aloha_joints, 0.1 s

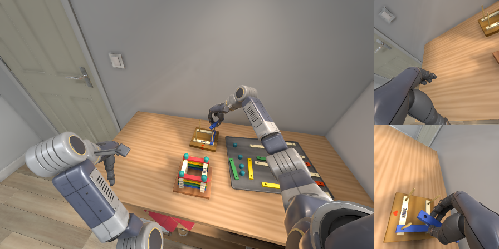R joints 37 67 -43 51 62 -76 -35, 662 -315 137, -1 -1 -100, 84 54 -1, 13, tips 15 33 124, 24 60 125, 6 60 125, -10 42 56, -22 42 51. L joints -39 45 36 120 -25 -116 -23, 456 143 204, 0 0 -100, -99 12 0, 96, tips 15 12 123, 21 -106 124, 4 -106 125, -13 -107 122, -28 -104 102. Torso joints 535. Base. Camera 117 -22 627, 75 -19 -64, -24 -97 0
[-0.688, 0.783, 0.632, 2.089, -0.439, -2.017, -0.405, 1.00, 0.015, 0.012, 0.123, 0.021, -0.106, 0.124, 0.004, -0.106, 0.125, -0.013, -0.107, 0.122, -0.028, -0.104, 0.102, 0.640, 1.178, -0.745, 0.890, 1.079, -1.335, -0.619, 0.13, 0.015, 0.033, 0.124, 0.024, 0.060, 0.125, 0.006, 0.060, 0.125, -0.010, 0.042, 0.056, -0.022, 0.042, 0.051, 0.535, 0.000, 0.000, 0.000]

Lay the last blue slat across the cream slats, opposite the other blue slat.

[-0.688, 0.784, 0.632, 2.089, -0.440, -2.017, -0.405, 1.00, 0.015, 0.012, 0.123, 0.021, -0.106, 0.124, 0.004, -0.106, 0.125, -0.013, -0.107, 0.122, -0.028, -0.104, 0.102, 0.553, 1.236, -0.720, 0.778, 1.154, -1.374, -0.771, 0.00, 0.017, 0.052, 0.117, 0.022, 0.050, 0.122, 0.005, 0.051, 0.121, -0.010, 0.042, 0.057, -0.021, 0.041, 0.052, 0.535, 0.000, 0.000, 0.000]
